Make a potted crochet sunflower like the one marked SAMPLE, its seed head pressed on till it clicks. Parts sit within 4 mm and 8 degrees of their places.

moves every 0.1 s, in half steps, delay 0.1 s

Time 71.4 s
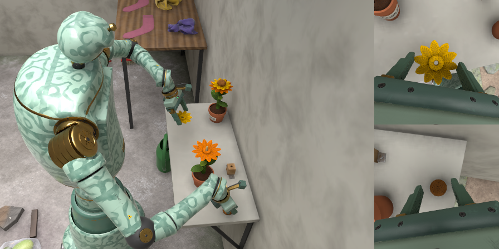C545 R554772410538590521549500413058e477718353 L505746504541590487469500405087e442704571

L514436410500514502500
L514440408500514500500
L514444406498514500500
L514448404498512500500
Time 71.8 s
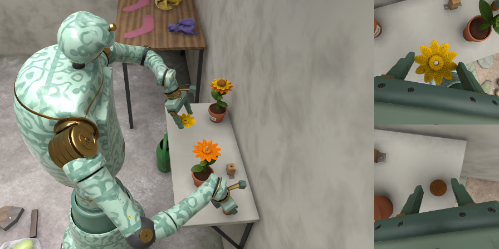C545 R554772410538590521549500413058e477718353 L508733484540590483459500409087e461704558

L514450402500512500500
L516454402500514500500e574480418
L517456398498514500500e566480414
L515462398498510500500e556478411
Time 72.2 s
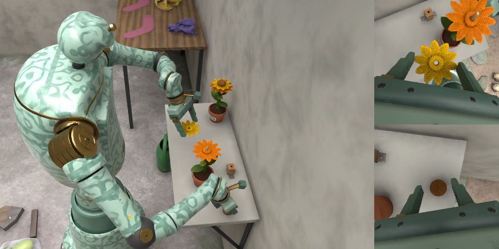C545 R554772410538590521549500413058e477718353 L512723462537590479450500413087e479699540

L514468400498510498500e546480411
L512478416498508498500e530486425
L510488438498506498500e517494444
L505494470
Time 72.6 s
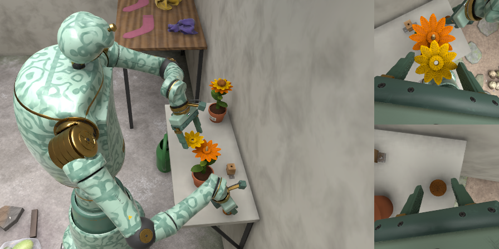C545 R554772409538590521549500413058e477718353 L514718445537590477446501416087e486695526

L500498492
L500500500
hold
L502500500
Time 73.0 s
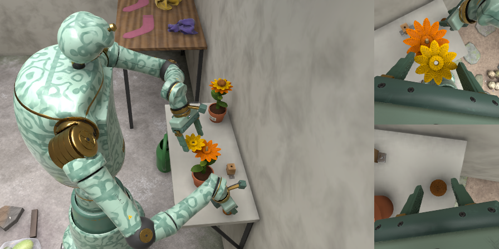C545 R554772410538590521549500413058e477718353 L515718442537590476445500416087e487695522

L512500500
R500500500500500500496 L526502501
R500512500 L542502501
R500524502 L552504501
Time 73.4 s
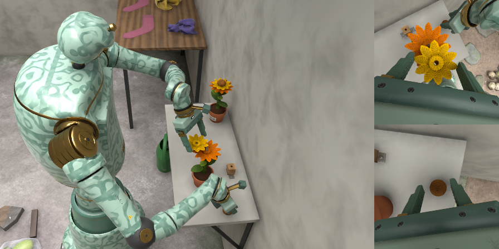C545 R554773410538590521549500413054e477718354 L521718442537590476445500416087e487696521

R498530502 L546502501
R498530500 L532502501
R498520500 L514504500
R498508500 L504508500
